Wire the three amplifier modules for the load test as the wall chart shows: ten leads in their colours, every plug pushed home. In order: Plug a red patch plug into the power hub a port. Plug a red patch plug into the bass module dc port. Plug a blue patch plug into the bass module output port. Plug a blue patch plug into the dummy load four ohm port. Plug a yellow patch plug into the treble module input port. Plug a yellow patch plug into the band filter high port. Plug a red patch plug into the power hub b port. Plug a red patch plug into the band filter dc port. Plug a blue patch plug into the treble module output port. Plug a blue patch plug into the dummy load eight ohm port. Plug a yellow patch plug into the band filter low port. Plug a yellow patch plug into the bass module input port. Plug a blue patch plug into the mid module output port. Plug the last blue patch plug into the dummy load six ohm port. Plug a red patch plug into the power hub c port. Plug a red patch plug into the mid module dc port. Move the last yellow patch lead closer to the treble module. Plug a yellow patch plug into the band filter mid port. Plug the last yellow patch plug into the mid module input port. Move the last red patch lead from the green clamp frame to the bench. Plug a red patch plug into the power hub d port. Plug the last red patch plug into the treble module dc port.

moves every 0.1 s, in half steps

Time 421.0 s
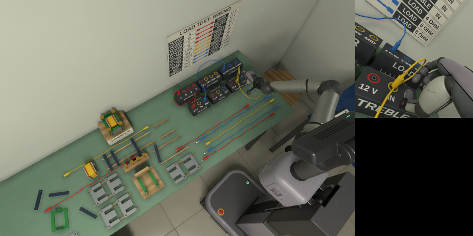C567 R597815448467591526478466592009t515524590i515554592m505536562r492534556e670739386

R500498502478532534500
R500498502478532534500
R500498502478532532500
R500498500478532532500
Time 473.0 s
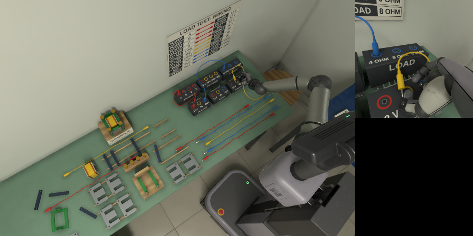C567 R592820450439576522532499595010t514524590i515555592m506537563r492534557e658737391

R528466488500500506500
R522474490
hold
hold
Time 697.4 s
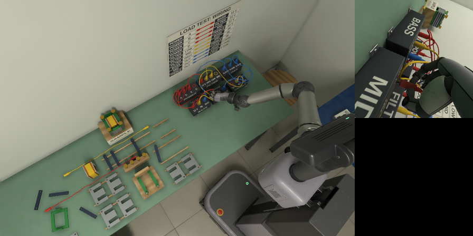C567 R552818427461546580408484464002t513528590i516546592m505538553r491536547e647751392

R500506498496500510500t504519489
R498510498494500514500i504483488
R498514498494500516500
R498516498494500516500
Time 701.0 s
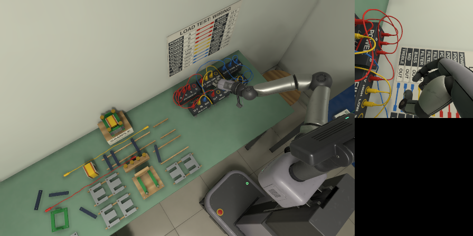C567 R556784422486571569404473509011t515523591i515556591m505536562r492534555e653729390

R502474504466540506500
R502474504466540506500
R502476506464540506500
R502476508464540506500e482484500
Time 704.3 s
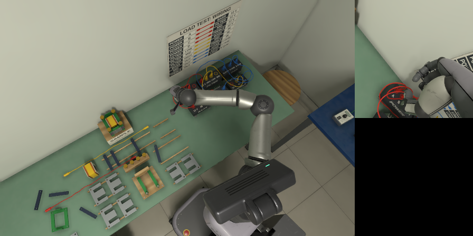C567 R496773391507599508444498583011t515523591i515556591m505536562r492534555e580719354

B515560501
B514555501
B512548500
B510540500
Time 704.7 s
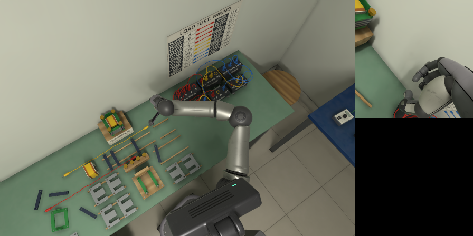C567 R475773379507599508444498583011t515523591i515556591m505536562r492534555e559719342

B508531500
B505523500
B503513500
hold
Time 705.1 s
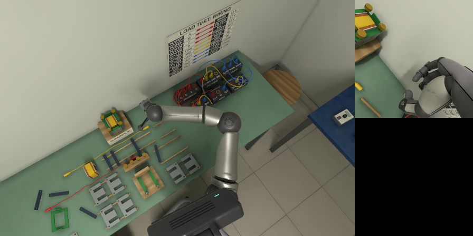C567 R466773374508599508444498583011t515523591i515556591m505536562r492534555e550719337

hold
hold
hold
hold
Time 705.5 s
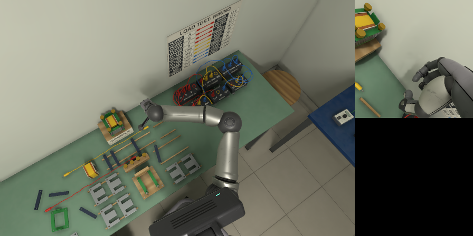C567 R466773374507599508444498583011t515523591i515556591m505536562r492534555e550719337

R496514498
R496534502
R494558504
R492576506
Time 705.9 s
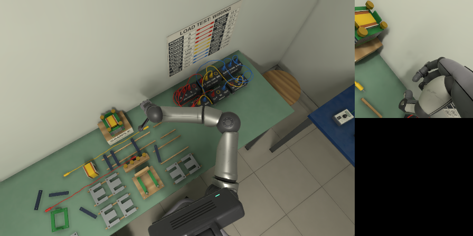C567 R466777374507599508444498583011t515523591i515556591m505536562r492534555e549720337

R488594508
R488610510
R486622510
R486628510
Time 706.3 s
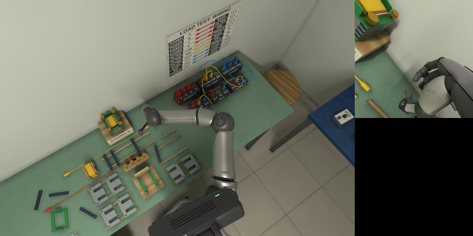C567 R464791376507599508444498583011t515523591i515556591m505536562r492534555e544725339

R486626508e458556511
R488620508e458558509
R492606506e466558506
R494588504502502500500
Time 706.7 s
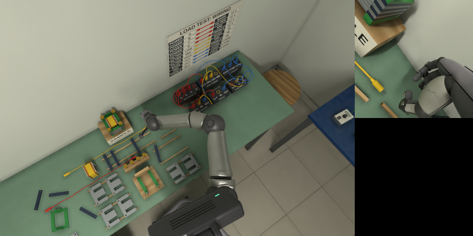C567 R462813378508599507444498583011t515523591i515556591m505536562r492534555e537734340

R496570502
R496554500
R498536500
hold
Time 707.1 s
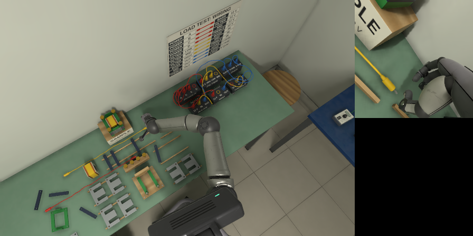C567 R461822378508599508445498583011t515523591i515556591m505536562r492534555e533739340

hold
hold
hold
R492508494492500494500
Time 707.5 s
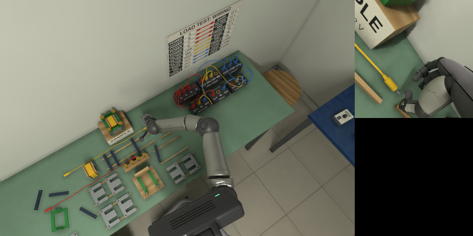C567 R461824378508599508445498583011t515523591i515556591m505536562r492534555e533740340

R484518488484500490500
R476528484476500484500
R472532482476500484500
R476534484480500488500
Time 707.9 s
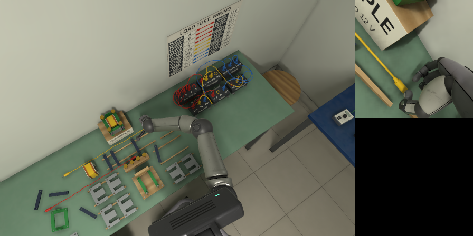C567 R458828376515599497445511583011t515523591i515556591m505536562r492534555e527741339

R484532488486500492500
R490528492
R494522496496500498500
R494514500
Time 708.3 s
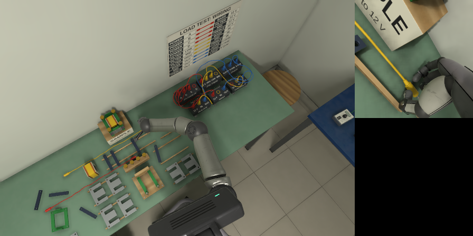C567 R457833375518598492445517582011t515523591i515556591m505536562r492534555e522745338

R494506506
R492500510
R490498512
R490498512508500504500
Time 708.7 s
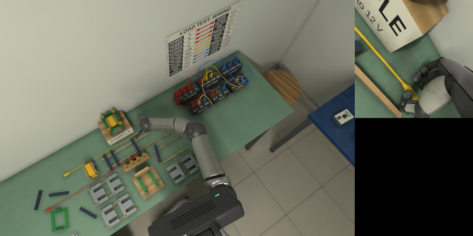C567 R456833377518598491445517582011t515523591i515556591m505536562r492534555e520746338

R492500512516500510500
R496502508524500514500
R498506502526500518500
R500508498522500514500
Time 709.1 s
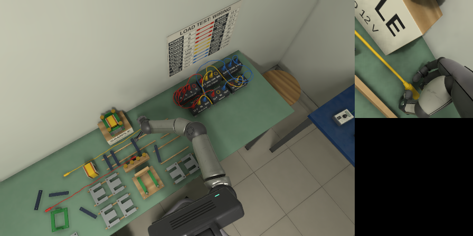C567 R454834379512599501445506583011t515523591i515556591m505536562r492534555e521746338

R498506496514498512500
R498502496508498506500
hold
hold
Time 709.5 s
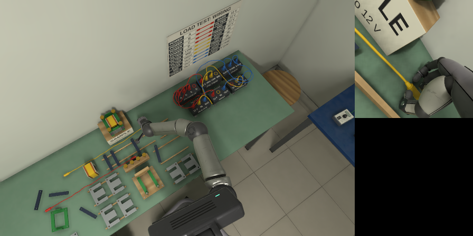C567 R454834379507599508444498583011t514523590i515556591m505536562r492534555e522746338

Rt500504500i500496501
Rt500505500
R500502498i500495500
Ri500495500
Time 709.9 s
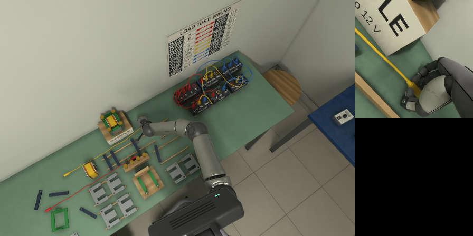C567 R454834379507599508444497583004t514528590i515552591m505536562r492534555e522746338

Ri500495500
Rt500501500i500496500
Rt500498500i500499500
Rt501502498i501496498m500500499r500500499
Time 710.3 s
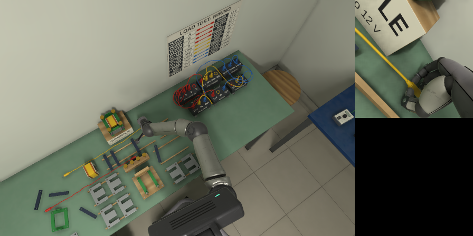C567 R454834379507599508444497583003t514527590i515549591m505536562r492534555e522746338

Rt501506496i501493496m500500497r500500497
Rt501508496
R500498498t501509497i501492497m500500497r500500498
R500492498m500500497r500500498
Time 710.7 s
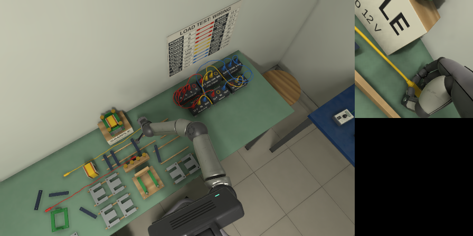C567 R454835379507599508444497583000t515529589i516547590m505536558r492534552e522746338

R500482496r500500498
R494468494m500500497r500500498
R488454490t501508496r500500498
R480444484
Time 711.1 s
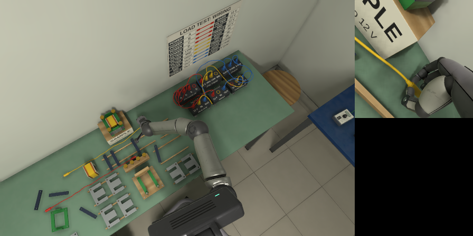C567 R453831378507599508444498583000t515529590i515547591m505537555r492534550e523744338

R474442480m500500498r500501498e500472500
R478454482
hold
Rm500501499r500501499
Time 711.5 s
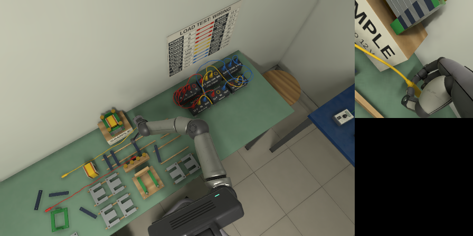C567 R450824376507599508444498583000t515529590i515547591m505537553r492535548e522740338

hold
hold
hold
R500478496
R502454494
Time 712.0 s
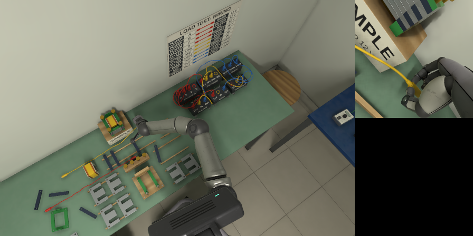C567 R450823376507599508444498583001t515529590i515547591m505538553r491536547e523740338

R504424492
R504402490
R506380488
R506362486502500500500e542434497
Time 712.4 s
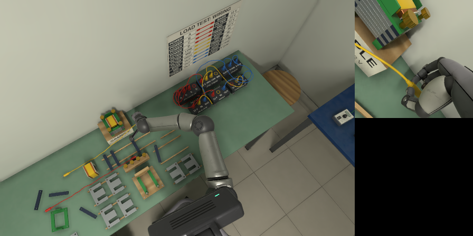C567 R451808375507599508444497583001t515529590i515547591m505538553r491536547e527732339

R502352482504500502500
R494348478508498506500
R484348470514496510500
R472350464520494516500
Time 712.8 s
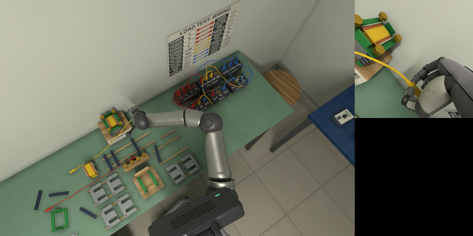C567 R450787372504599512444493582001t515529590i515547591m505538553r491536547e533722337

R461358459528492522500
R451364455534490526500e510456484
R443376451538488527500
R439384449540488529500t501508497i502492495
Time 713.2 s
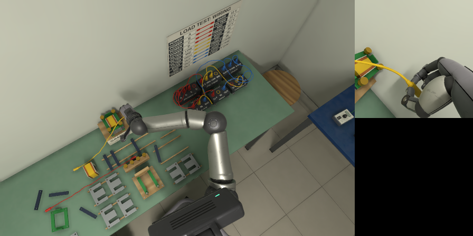C567 R442764366489595530442469575001t515529590i515547591m505538553r491536547e535714335

R435388447540488531500
R431392445540486531500
R425398443538486531500
R419408439534486528500e452482481
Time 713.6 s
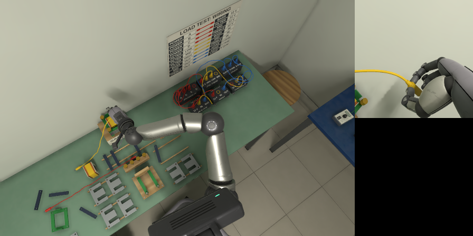C567 R431747358471583547444445562001t514529590i517547591m505538553r491536547e532709332

R411418435530488526500
R403428431526488524500
R393438425522488520500
R385448422518488518500
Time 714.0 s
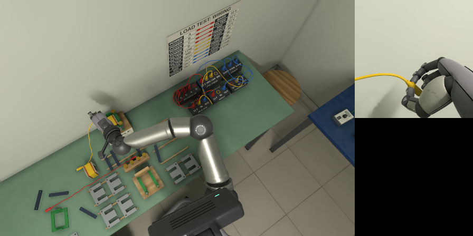C567 R416736348459572556448431550001t514529590i517547591m505538553r491536547e521706328

R379454418514488516500e397502451
R379458416512488514500e397508447
R385458420512488514500e403512443
R393454425510490512500e411514441
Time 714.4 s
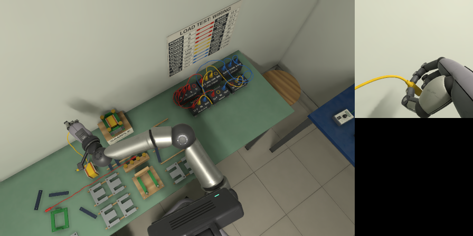C567 R399730337451566558450425543001t514529590i517547591m505538553r491536547e505706319

R407446435510490512500
R423434445510490510500
R435416453510490510500
R445402459508490510500t503508496
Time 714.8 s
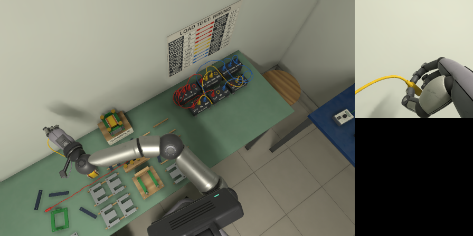C567 R384718327444559558453420536001t514529590i517547591m505538553r491536547e495707310

R458394469506492508500
R472390476
R484380486500496500500
R500368492498496496500
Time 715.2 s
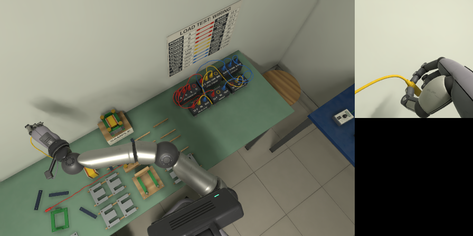C567 R379701324441557557453418534001t515529590i517547591m505538553r491536547e491705302

R528364496494496492500
R558372497494494490500
R596404497492494490500e576444537
R626438498492496490500
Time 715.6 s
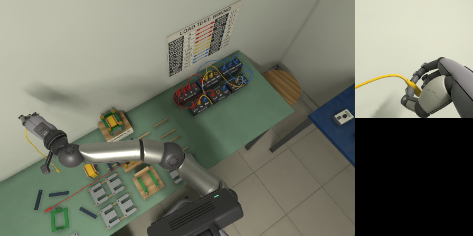C567 R388683324443562554448422535001t516529590i517547591m505538553r491536547e495698300

R646468498492496490500
R654486498492496490500
R656494496492496490500
R656498494494496490500
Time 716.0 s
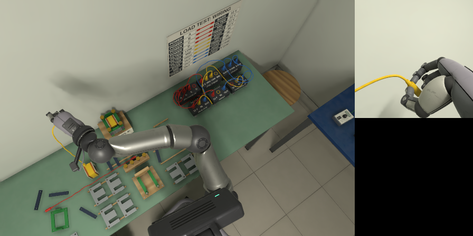C567 R411681324445567550444426537001t516529590i517547591m505538553r491536547e516691312

R656500496494498490500
R656500496492498490500
R656502496492498488500
R654502496492498488500e626526528
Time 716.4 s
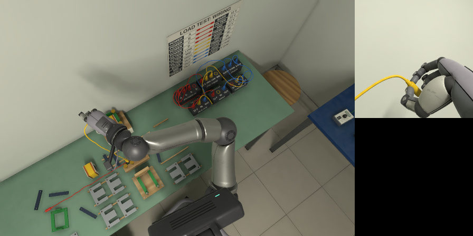C567 R436681324447571547440430538001t516529590i517547591m505538553r491536547e537691319

R644502496492498490500e614532524
R630500496494498490500
R608500497494498492500
R586500497496498492500
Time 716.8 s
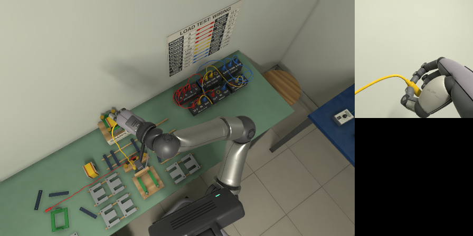C567 R456681324450575544436434540001t516529590i517547591m505538553r491536547e554696322

R554500497
R528500498
hold
hold
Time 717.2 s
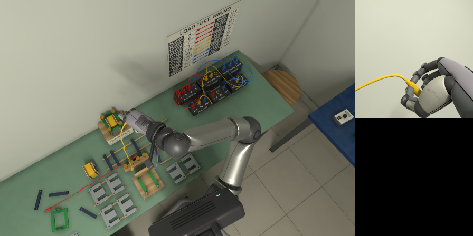C567 R461681324451576543435435540001t516529590i517547591m505538553r491536547e559698323

hold
hold
hold
hold
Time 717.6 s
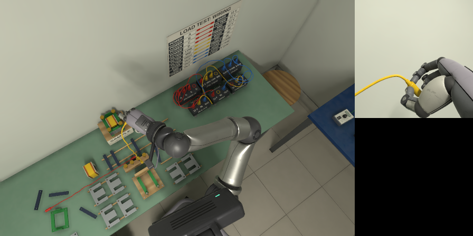C567 R461681324451576543435435540001t516529590i517547591m505538553r491536547e560698323

hold
hold
hold
hold
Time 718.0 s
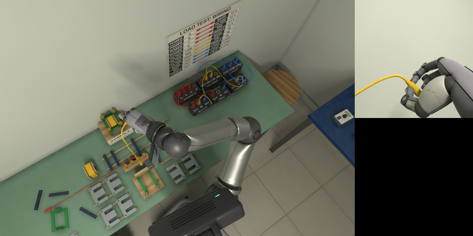C567 R461681324451576543435435540001t516529590i517547591m505538553r491536547e559698323

hold
hold
hold
hold
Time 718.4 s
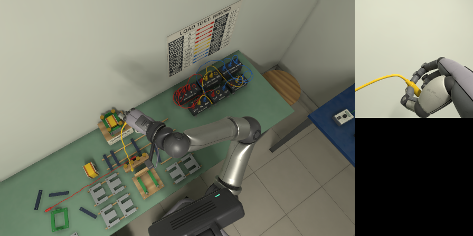C567 R461681324451576543435435540001t516529590i517547591m505538553r491536547e559698323

hold
hold
hold
hold
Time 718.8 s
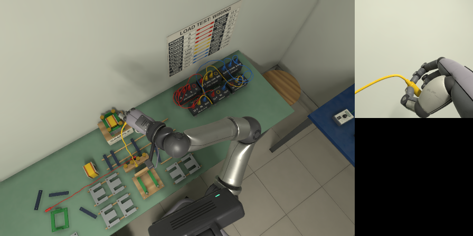C567 R461681324451576543435435540001t516529590i517547591m505538553r491536547e559698323

hold
hold
hold
hold
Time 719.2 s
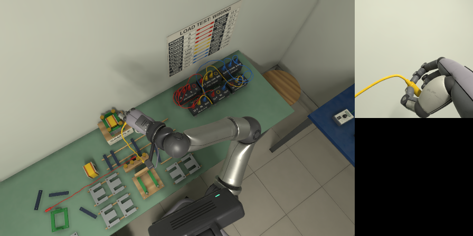C567 R461681324451576543435435540001t516529590i517547591m505538553r491536547e559698323

hold
hold
hold
hold
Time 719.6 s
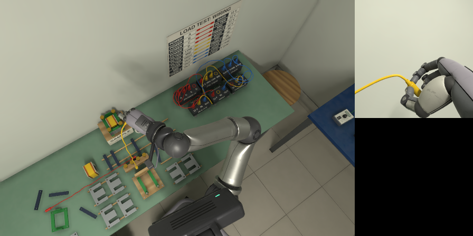C567 R461681324451576543435435540001t516529590i517547591m505538553r491536547e559698323

hold
hold
hold
hold
